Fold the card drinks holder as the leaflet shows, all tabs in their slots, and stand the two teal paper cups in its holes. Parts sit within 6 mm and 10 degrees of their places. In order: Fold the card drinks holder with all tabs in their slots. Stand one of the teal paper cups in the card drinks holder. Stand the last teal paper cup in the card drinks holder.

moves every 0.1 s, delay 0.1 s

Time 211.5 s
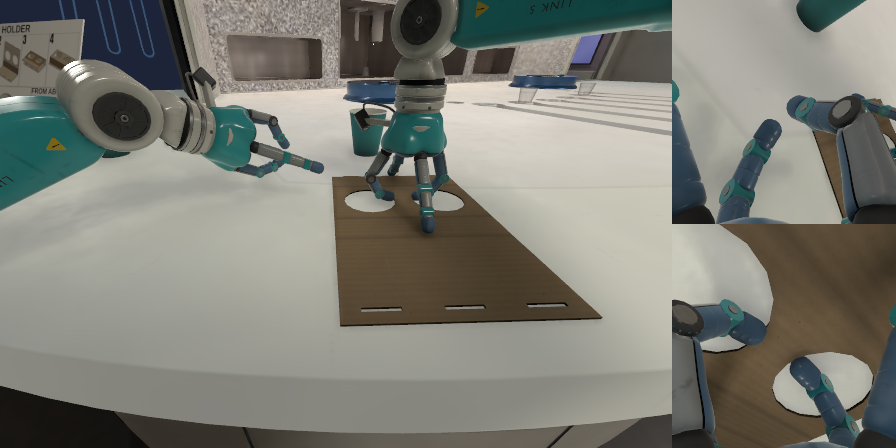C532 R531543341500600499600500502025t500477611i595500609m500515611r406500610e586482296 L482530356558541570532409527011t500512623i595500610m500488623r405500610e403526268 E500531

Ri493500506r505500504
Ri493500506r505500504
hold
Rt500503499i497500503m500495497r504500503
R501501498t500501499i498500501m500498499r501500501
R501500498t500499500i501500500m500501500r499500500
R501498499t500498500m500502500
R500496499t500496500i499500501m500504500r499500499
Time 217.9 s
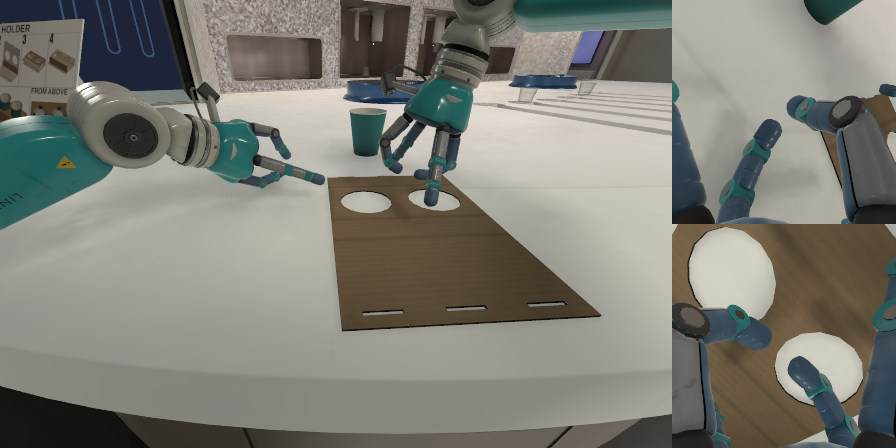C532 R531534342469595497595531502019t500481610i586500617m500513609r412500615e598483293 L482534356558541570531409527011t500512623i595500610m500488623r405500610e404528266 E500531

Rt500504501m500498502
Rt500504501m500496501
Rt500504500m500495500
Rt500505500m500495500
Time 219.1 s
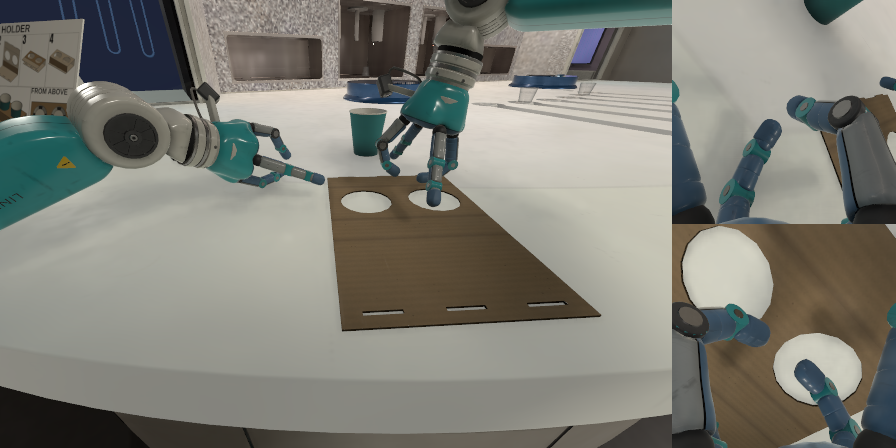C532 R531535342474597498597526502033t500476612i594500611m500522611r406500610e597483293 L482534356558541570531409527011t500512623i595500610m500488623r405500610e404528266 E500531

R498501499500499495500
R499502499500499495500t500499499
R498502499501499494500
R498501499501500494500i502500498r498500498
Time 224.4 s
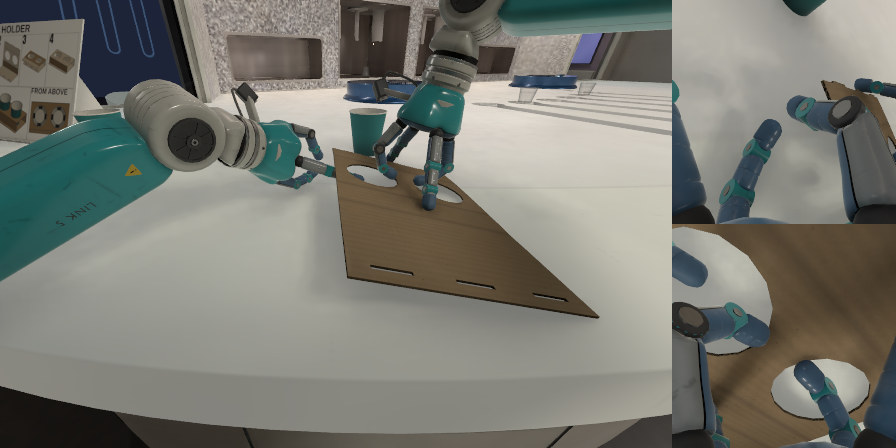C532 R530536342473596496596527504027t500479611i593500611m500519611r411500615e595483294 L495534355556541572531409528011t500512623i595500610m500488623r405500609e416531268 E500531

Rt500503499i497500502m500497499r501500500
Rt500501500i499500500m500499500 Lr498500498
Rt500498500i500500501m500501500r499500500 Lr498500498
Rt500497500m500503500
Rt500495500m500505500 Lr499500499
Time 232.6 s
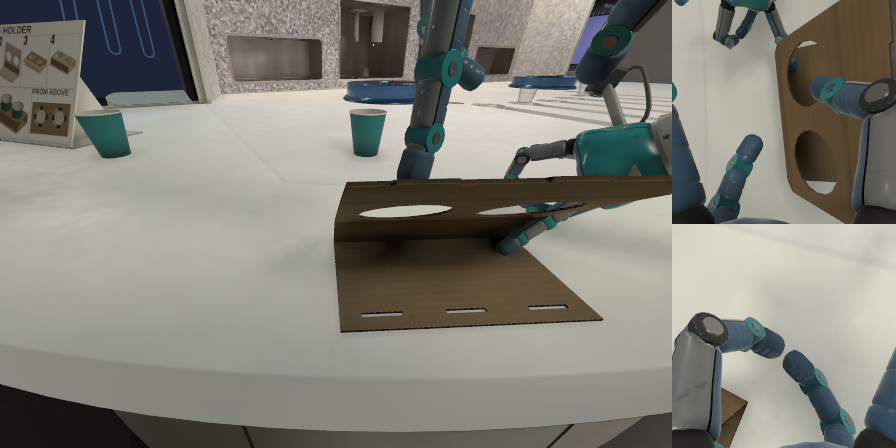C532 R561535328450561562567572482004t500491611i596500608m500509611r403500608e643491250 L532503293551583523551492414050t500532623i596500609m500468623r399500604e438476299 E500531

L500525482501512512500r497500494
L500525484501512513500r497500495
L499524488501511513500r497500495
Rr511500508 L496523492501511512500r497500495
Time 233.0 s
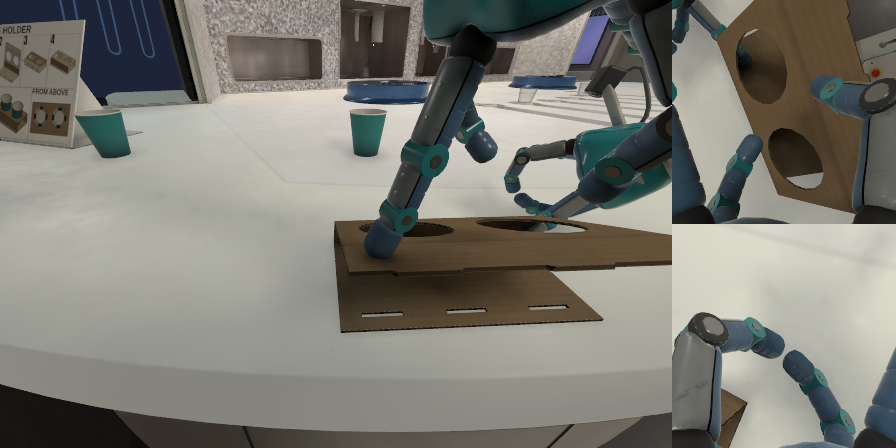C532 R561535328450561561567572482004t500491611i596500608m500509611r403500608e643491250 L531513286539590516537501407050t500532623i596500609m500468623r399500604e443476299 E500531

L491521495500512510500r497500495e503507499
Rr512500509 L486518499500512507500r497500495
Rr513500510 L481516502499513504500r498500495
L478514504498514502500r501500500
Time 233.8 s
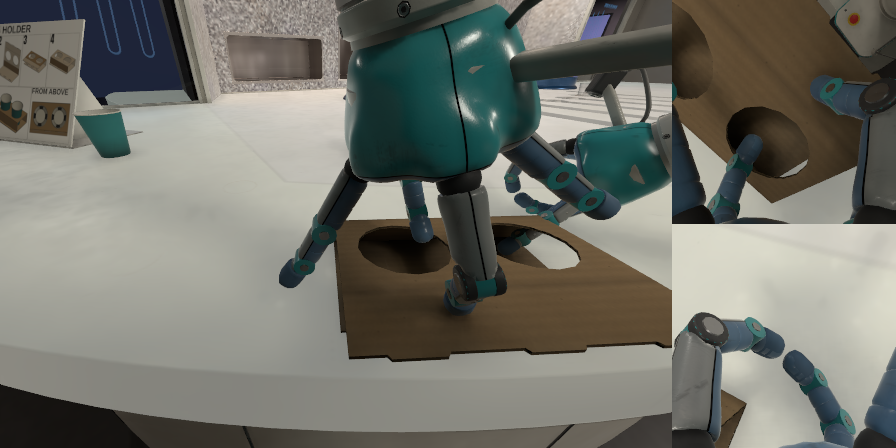C532 R561535328450561561566573482004t500491611i596500608m500509611r402500607e643491250 L520527284528596504502504400050t500532623i596500609m500468623r403500608e435480299 E500531

hold
Rr516500511 Lr498500498
Rr516500512
L500500502r498500498
hold
Rr517500512
L500500501
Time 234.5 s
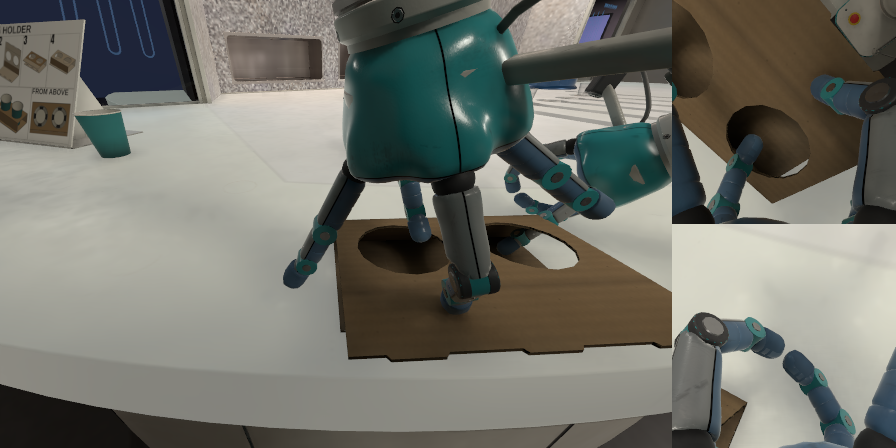C532 R561535328450561561566573482004t500491611i596500608m500509611r403500608e643491250 L520527285528596504502504400051t500532623i596500609m500468623r405500609e435480299 E500531

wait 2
Rr517500512 L499503501494501501500
L498507500487502502500t500499501
L498509499483503503500
L498508498482503503500
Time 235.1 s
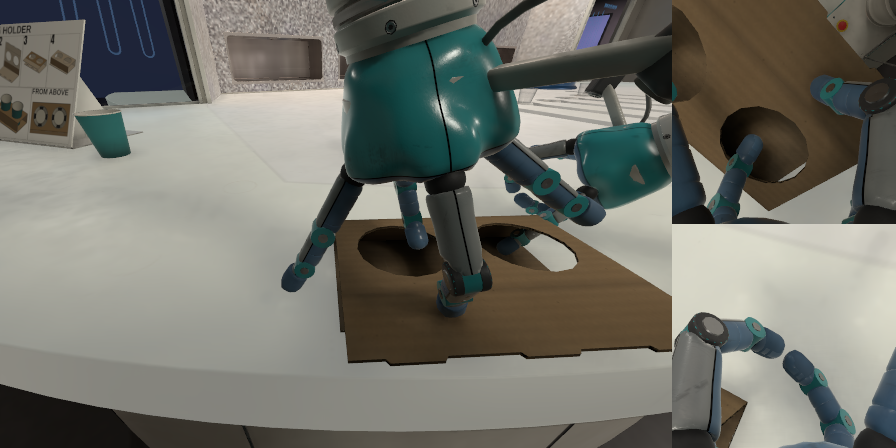C532 R561535328450561561566573482004t500491611i596500608m500509611r403500608e643491250 L519529284526596492500491400049t500531623i596500609m500468623r405500609e435484298 E500531

Rr518500512 L498508499482503502500
L497509499483503502500t500497500i501500499m500502500r499500499
L497509498485503503500t500493500m500510500
Rr519500513 L499506498487502502500t500493499m500512500
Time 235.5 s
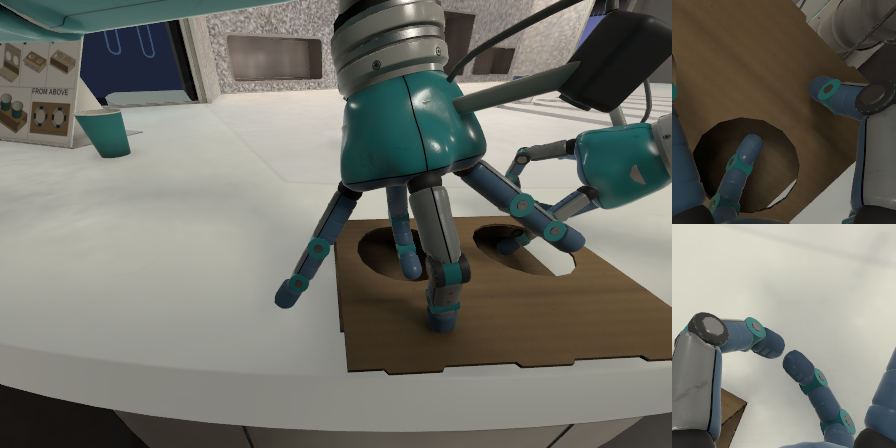C532 R561535328450561561566573482004t500491611i596500608m500509611r403500607e643491250 L518532283522592468497468405049t500530624i596500609m500469623r405500609e435488297 E500531

L499504498491501502500t500493499m500506500
L499501497496501501500i501500499m500503499
Rr520500514 L500500496499501501500t500494498m500506497r499500499
L500499496t500494498i499500501m500508497r501500501
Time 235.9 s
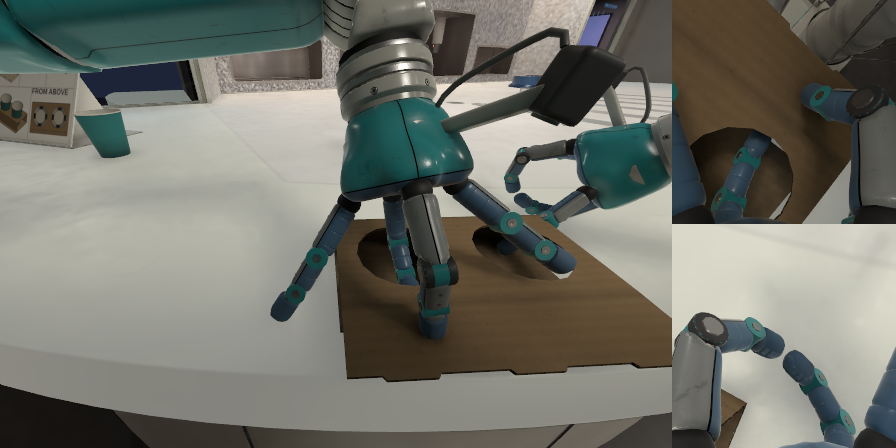C532 R561535328450561561566573482004t500491611i596500608m500509611r402500607e643491250 L518534282518587455496455411032t500523623i595500610m500478623r405500610e437491296 E500531

L500499496i498500502r502500501
Rr521500514 L500499497499500500500i498500502r502500502
L500499497501500501500i497500502
L501498497504501501500r504500503
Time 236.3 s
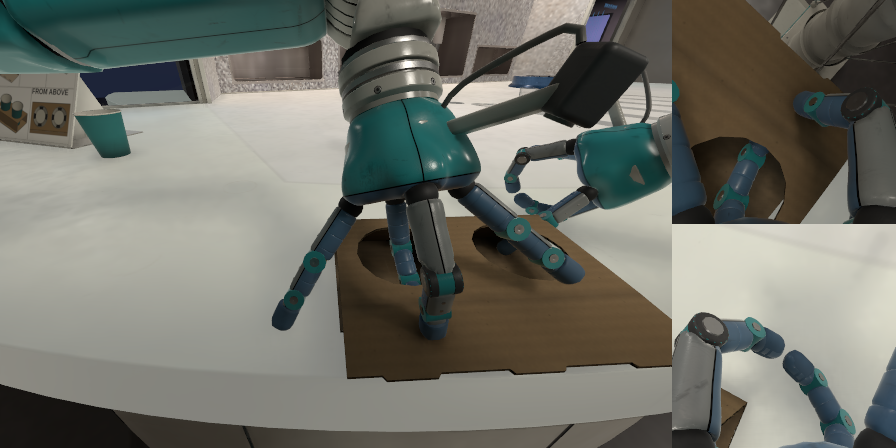C532 R561535328450561561566573482004t500491611i596500608m500509611r403500608e643491250 L518534280517587454496454411019t500517621i593500611m500485621r407500612e437491296 E500531

Rr521500514 L501497497509502501500r502500501
L501497498514503501500i496500503r502500501
L501497498517503501500t500497499i494500504m500506498r504500502
Rr522500514 L501497499518503501500t500496499m500509496r506500504
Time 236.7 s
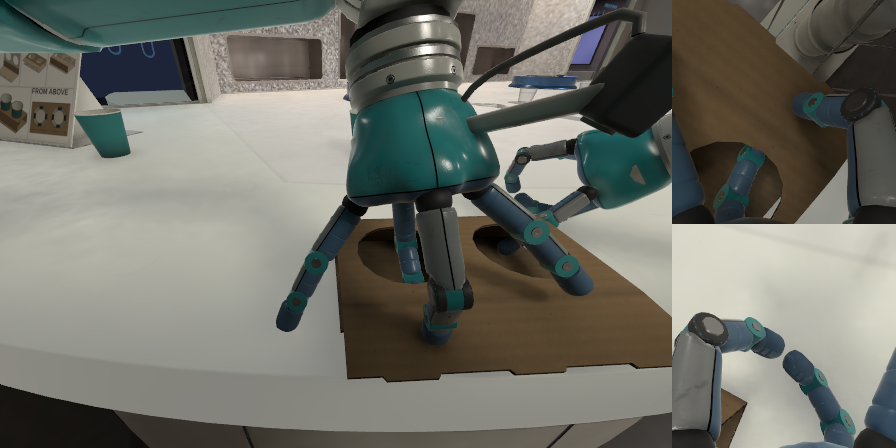C532 R561535328449561561566573482004t500491611i596500608m500509611r403500608e643491250 L518533279515593465494466406021t500517621i590500613m500483621r410500614e438488297 E500531

L501497501518503501500t500495498i495500503m500511495
L501496502518503501500i495500503m500512494r504500503
L501497503518504501500t500494498m500512494r504500503
L501497504517504501500t500493497i496500502m500512494r504500502
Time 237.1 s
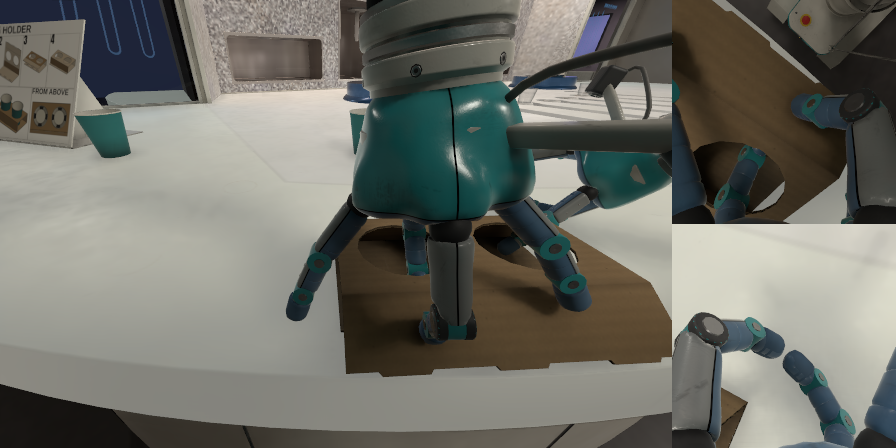C532 R561534328450561561566573482004t500491611i596500608m500509611r403500608e643491250 L518533279512599490490491401018t500516621i584500618m500485621r416500617e441481298 E500531

Rr522500514 L501497505515503502500t500492497i496500502m500511495
L501497507512502503500t500491496i496500502m500511495r503500501
Rr522500514 L501497508509502503500t500496499m500506497r502500501
Rr522500514 L501497508507502503500t500502502i502500499m500499501r499500500
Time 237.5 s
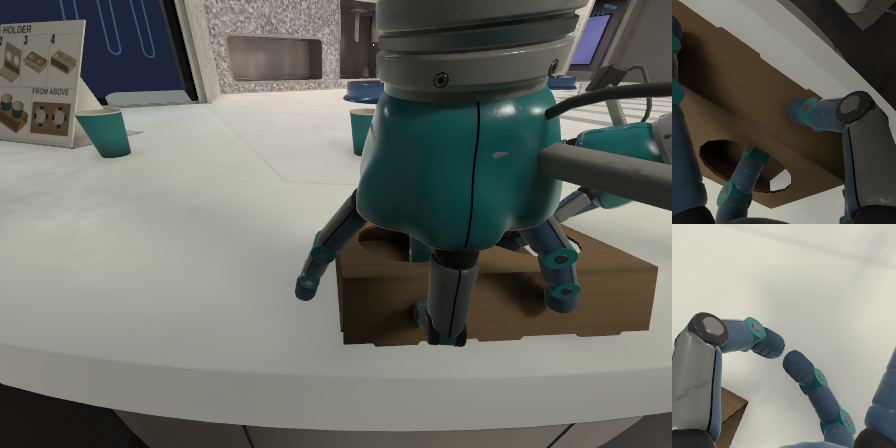C532 R561534328450561561567572482004t500491611i596500608m500509611r404500609e643491250 L518532282509599513486514402007t500511619i579500620m500491619r421500620e445474299 E500531

Rr522500514 L501498506505502503500i505500497r496500498
L501499504i507500496r494500497
Lt500498499m500504498r495500497
Lt500496498m500506497r497500498
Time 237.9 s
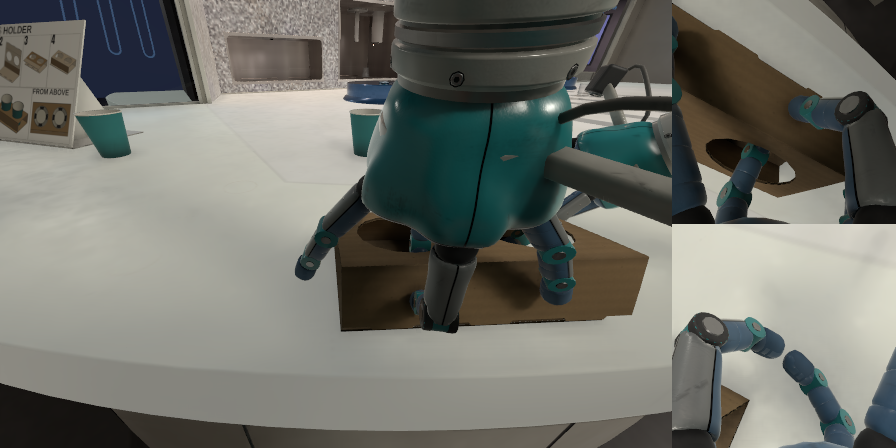C532 R561534328450561561567572482004t500491611i596500608m500509611r405500609e643491250 L518531284507598518483519403013t500514621i582500618m500488621r417500619e447473299 E500531

Lt500495498i501500500m500508496r500500499
Rr521500514 Li499500501m500508496r502500501
L500500503t500495498i497500502m500509495r503500502
L500501504499500500500t500494498m500510495r503500502
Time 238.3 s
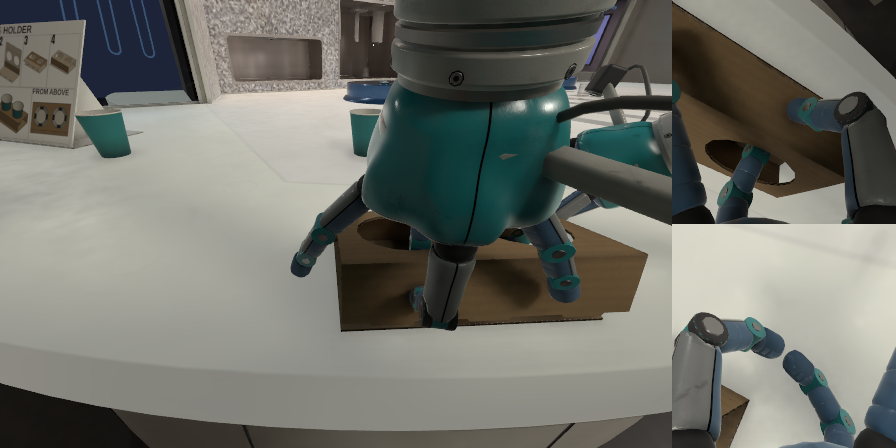C532 R561534328450561561567572482004t500491611i596500608m500509611r404500609e643491250 L518531284507598518483519403009t500512620i585500617m500490620r416500617e447473299 E500531

Rr520500513 L500501505498500500500t500493497i497500502m500510495r504500502
L500501506498500501500t500493497i497500502m500509495
Lt500493497i497500502m500509495r503500502
L501501502499500500500t500493497m500509495r503500502
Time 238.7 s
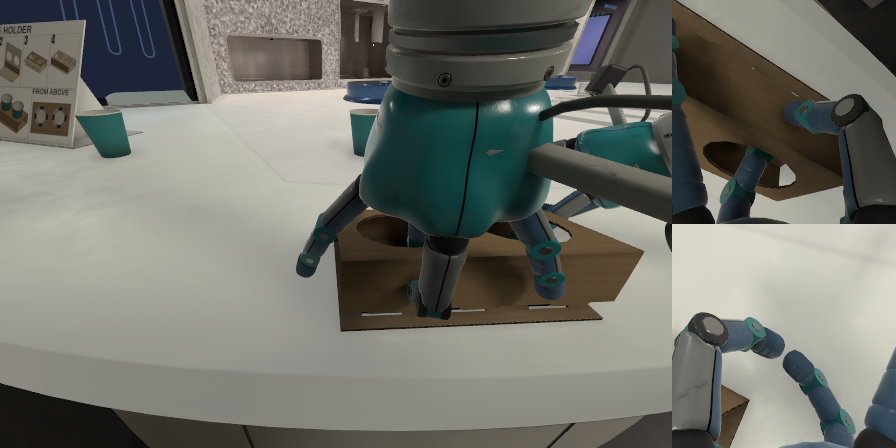C532 R561534328450562561567572482004t500491611i596500608m500509611r405500609e643491250 L518532285506599516483517403001t500509620i582500619m500495618r420500619e446473299 E500531

Lr503500502
Rr519500512 Lt500493496r503500501
Lm500509495
L500503503t500492496
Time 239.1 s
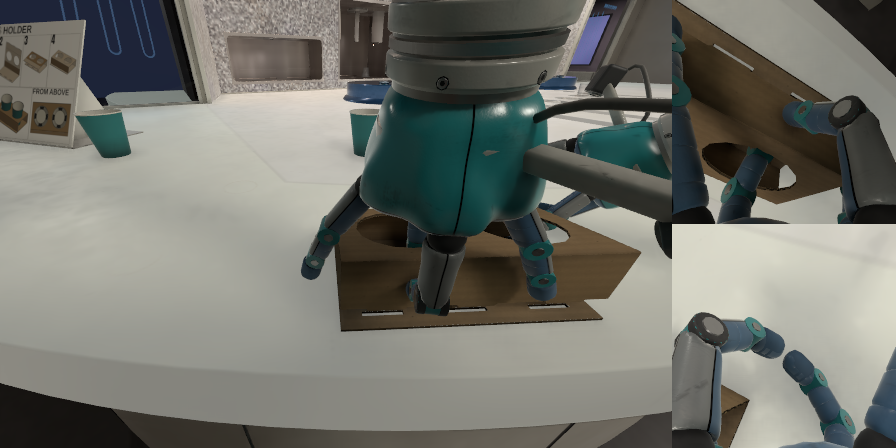C532 R561534328450562561567572482004t500491611i596500608m500509611r405500609e643491250 L518532285506599515483516403000t500508620i580500620m500496618r423500621e446474299 E500531

Rr519500512 L500507505r501500500
L500509505i499500500
Rr518500512 L501508503m500509495
Rr519500512 L501504503
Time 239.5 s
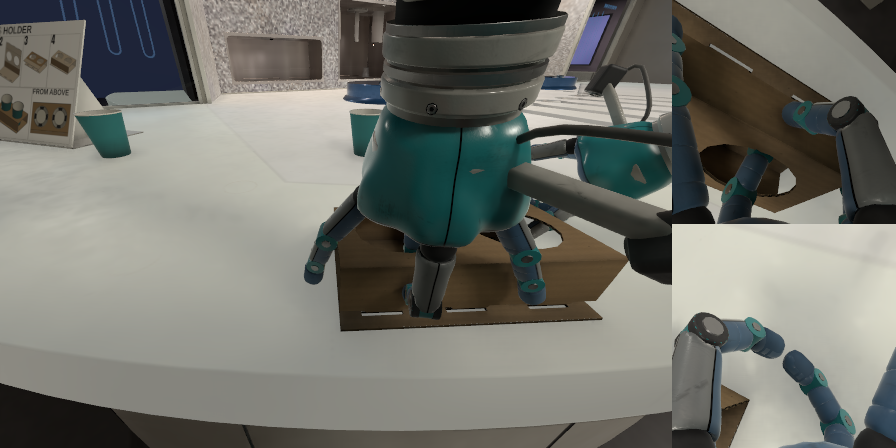C532 R561534328450562561567572482004t500491611i596500608m500509611r404500609e643491250 L518535286506599515483516403000t500508620i579500621m500496618r425500622e446475299 E500531

L500501504t500492496i498500501
L500501505i497500501
Rr519500513 L500501505
Rr518500512 L500500505t500491495
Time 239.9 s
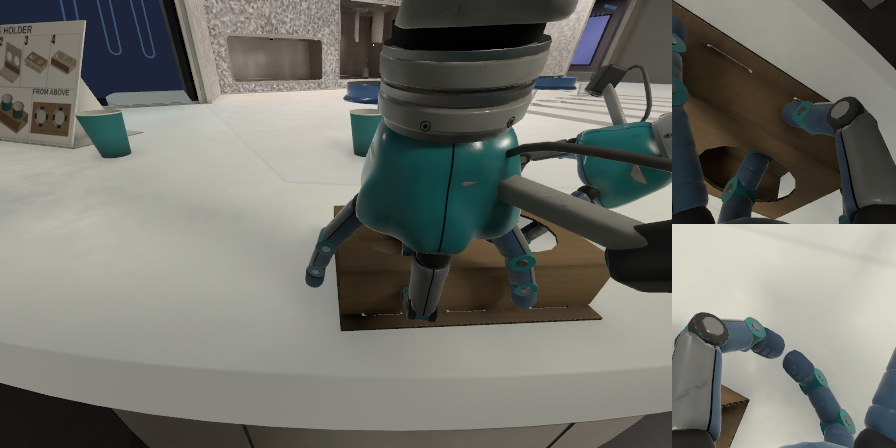C532 R561534328450561561567572482004t500491611i596500608m500509611r405500609e643491251 L518536287506599515483516403000t500508620i577500621m500496618r425500622e445476299 E500531

Rr519500513 L500501506
Rr518500512
Rr517500512 L501502504
L501503504
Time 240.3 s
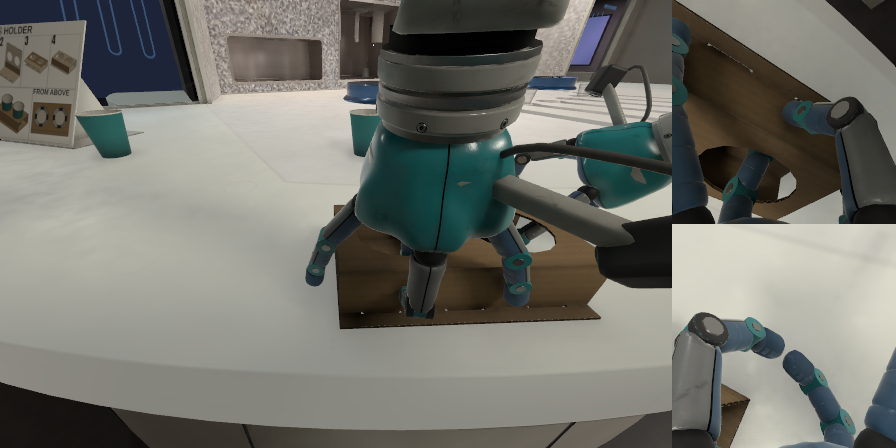C532 R561534328450561561567572482004t500491611i596500608m500509611r405500610e643491251 L518536288506599514483515403000t500509621i575500622m500497618r425500622e445476299 E500531

Rr516500511 L501504503
hold
hold
R502511502 L500502503t500492495m500507496
R501509501 L500500502t500496498m500503498
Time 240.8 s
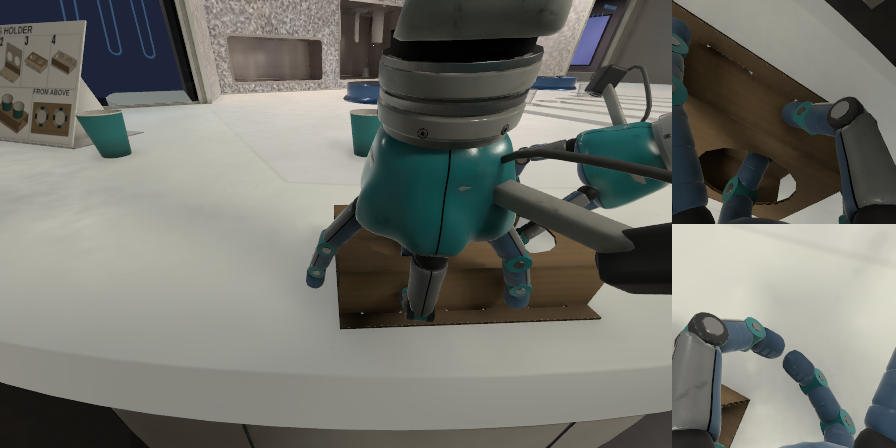C532 R561534328450561561567572482004t500491611i596500608m500509611r405500610e643491251 L518537288506599515483516403000t500508620i575500622m500497618r425500622e445476299 E500531

R502505501 L500499502t500501500m500499500
R503501501505500495500t500496500m500505500r515500510 L500498501t500502500m500499500
R507495503505497495500t500487501m500513500 L500497501t500503500m500497500
R513489505504493496500t500480500m500521500 L500494500t500503500m500496500
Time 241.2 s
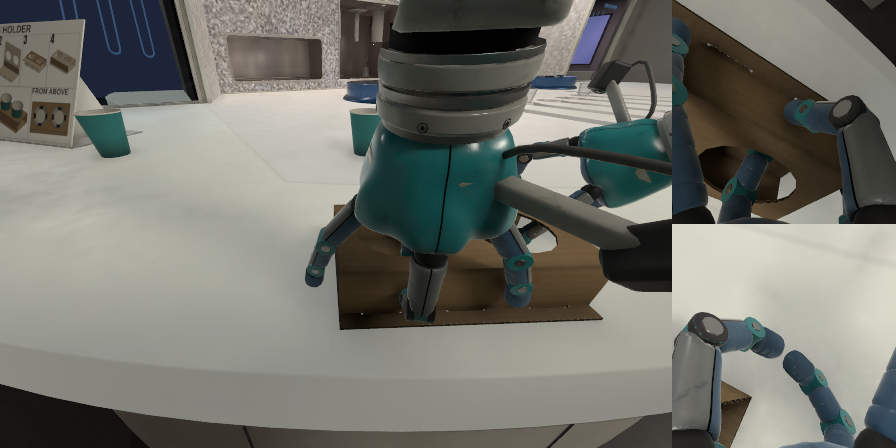C532 R561534327451562561568571483006t500490611i596500608m500510611r407500612e643491250 L518536287506599515483516403001t500510621i575500622m500495619r425500622e445476298 E500531

R515483505503490497500t500480504m500525508r507500504 L500488499t500510501i508500496m500487502r492500496
R515476504502487498500t500477511m500524511r491500494e504457501 L500482499t500519502i514500492m500478504r486500493
R509469504501486499500t500476510m500528510r485500490 L499475499t500526502i514500492m500471504e497489501
R501463505501486500500t500475506m500524505r486500490 L497470499t500528501i513500492m500468503r487500491e496487501
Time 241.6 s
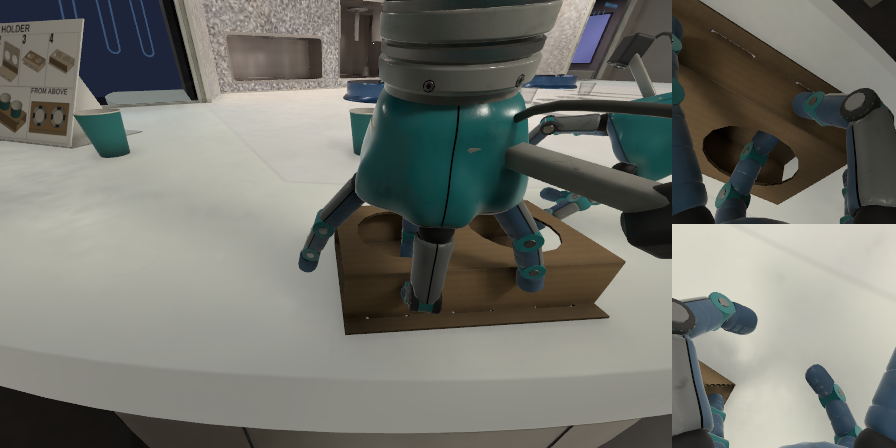C532 R567527329445562555572569495056t500466617i596500608m500535618r418500619e646477249 L518532287506599515483516403023t500521622i582500619m500484620r418500619e445473298 E500531

R495464501503485499500t500484502 L493467500499499498500t500528500i508500494m500468501e491486501
R495467497505484498500 L488466502499498496500t500521500i505500496m500475500r493500495
R499476493508483496500 L480471506499496490500i503500497
R503485489511482494500 L474477512498494485500
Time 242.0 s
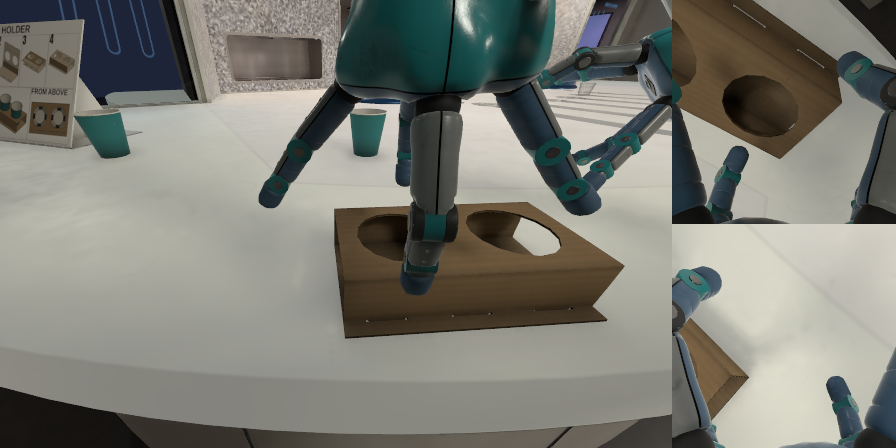C532 R566512329434561544573567517103t500441623i596500608m500558623r404500609e646470249 L514517288511598514486516402098t500557623i594500611m500445624r405500609e435467299 E500531

R506489488513481494500 L470481515497492481500r499500499
R507490487514481494500 L469483516497492478500i502500498
R508491487515481493500 L468484517498491478500
R507491486515480493500 L468484517498491478500
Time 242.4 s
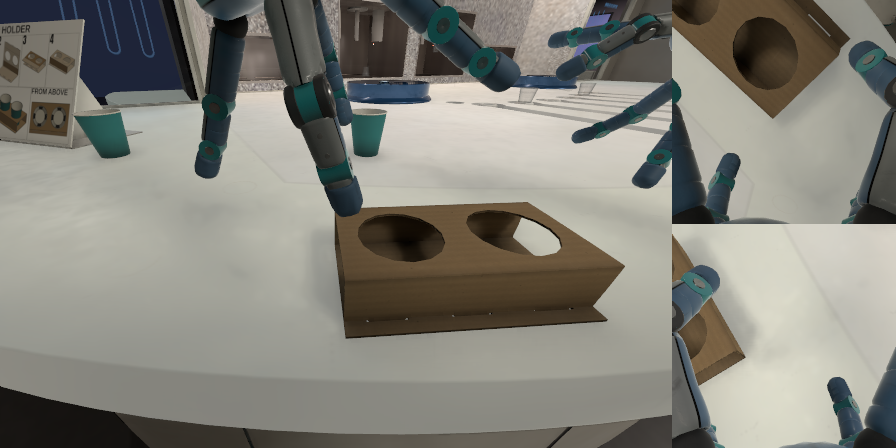C532 R569507324429560537570553548104t500441623i596500608m500559623r404500609e648469244 L501509295538592513502513401105t500559623i594500611m500441623r405500610e407473294 E500531

R508490487514480494500 L468485516498492478500i502500498
R508491487514481494500 L468485516497492478500
R508491487515481493500 L468485517497491478500
R508491487515480493500 L471486515498492479500i502500498
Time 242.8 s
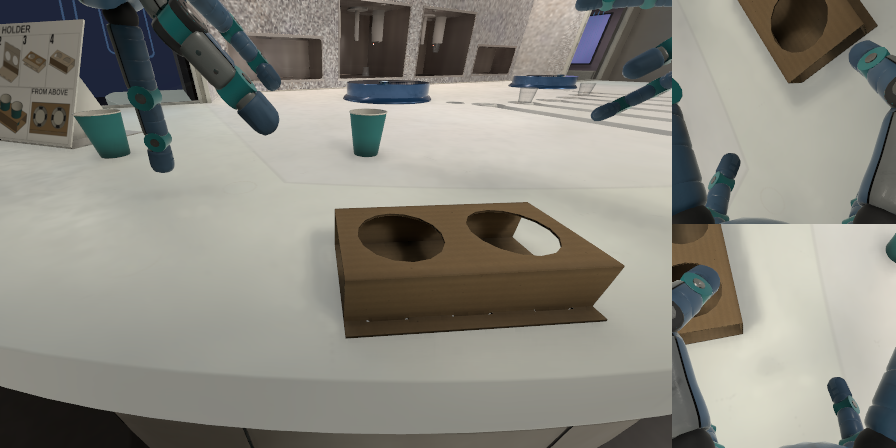C532 R571504319426560530558535573104t500441623i596500608m500559623r404500609e649469241 L490503302561577516517507402105t500559623i593500611m500441623r405500610e388479284 E500531

R508490487514480493500 L482491509499495487500
R508491487514481494500
R509491488514481494500 Li502500498
R508491489513482494500
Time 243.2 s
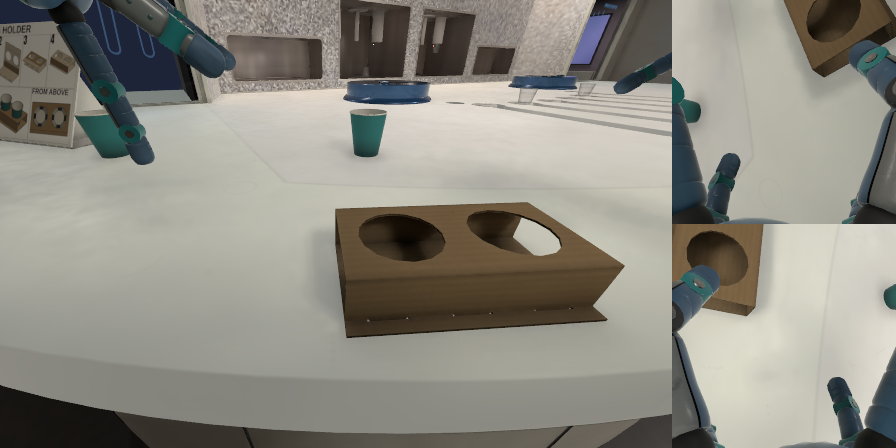C532 R575500313425563521536511593104t500441623i596500608m500559623r404500609e649468238 L482499307574564520526500403105t500559623i592500612m500441623r405500610e377483273 E500531

R504494492508489496500 Li502500498
R501497497503496498500 Li502500498
R500499499 L500499499
hold
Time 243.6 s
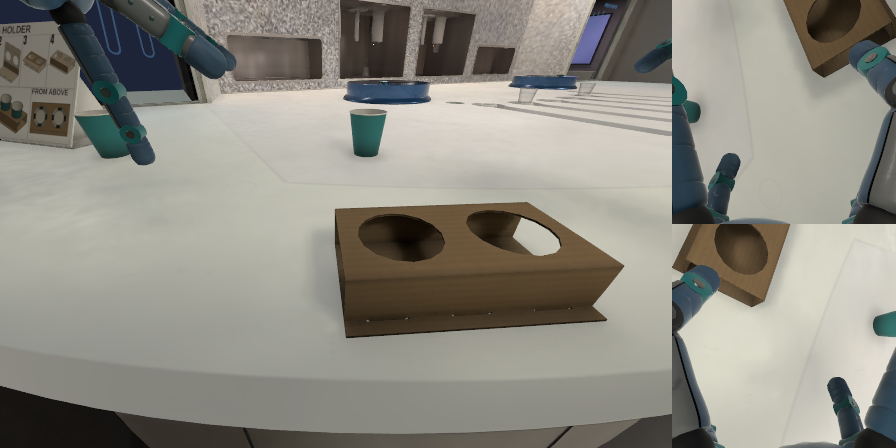C532 R577498310426565517520497598104t500441623i596500608m500559623r404500609e650467237 L482499307574564520526500403105t500559623i590500613m500441623r405500610e377483273 E500531

Li504500497
hold
hold
L499498498i503500497
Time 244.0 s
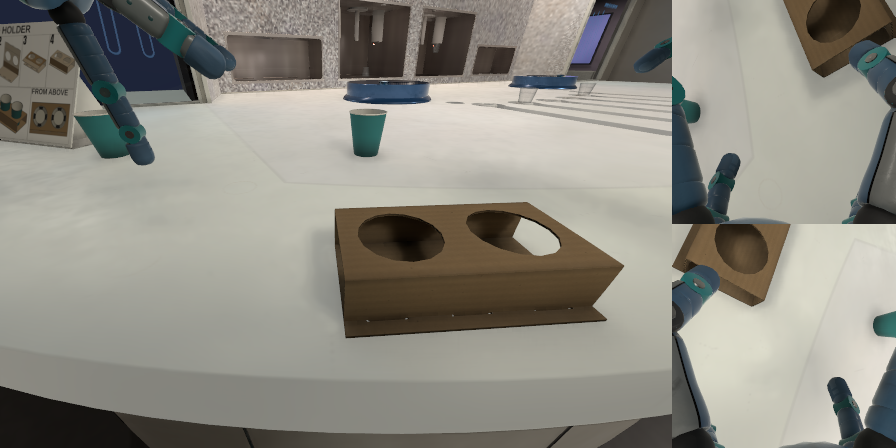C532 R577498310426566516520497598104t500441623i596500608m500559623r404500609e650467237 L482499307574564520526500403105t500559623i592500613m500441623r405500610e377483273 E500531

Li503500497
Li503500497
hold
hold
B504500500
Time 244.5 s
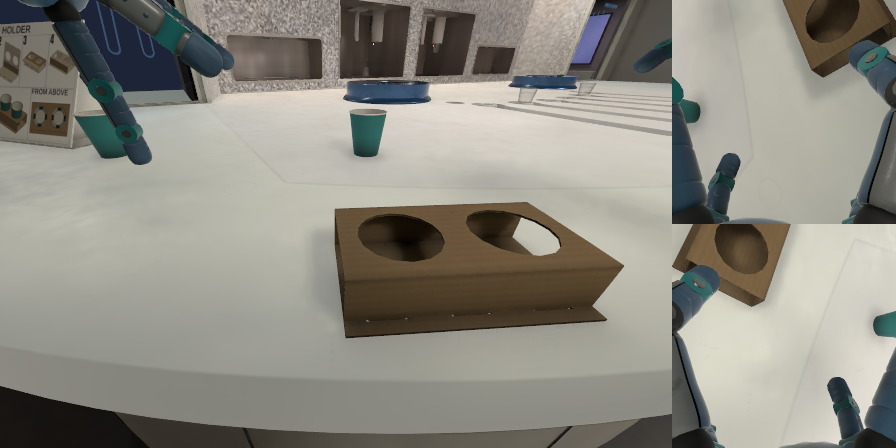C532 R577498310426566516520498598104t500441623i596500608m500559623r404500609e650467237 L482499306574564520526500403105t500559623i593500612m500441623r405500610e377483273 E500531

L500499499 B515500500
B525500500
B525500500
B516500500
